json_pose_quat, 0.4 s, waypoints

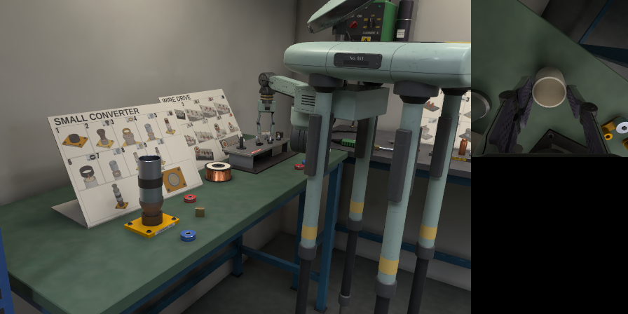R 742 -367 59, 0 0 -100, -71 -71 0, 49. Base. Camera -463 1011 449, 69 -67 -28, -69 -72 3
{"arm": {"position": [0.742, -0.367, 0.059], "rotation": [0.002, -0.924, 0.384, 0.001], "gripper": 0.049}, "base": [0.000, 0.000, 0.000]}

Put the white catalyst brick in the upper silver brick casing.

{"arm": {"position": [0.737, -0.357, 0.130], "rotation": [0.001, -0.935, 0.355, -0.003], "gripper": 0.040}}
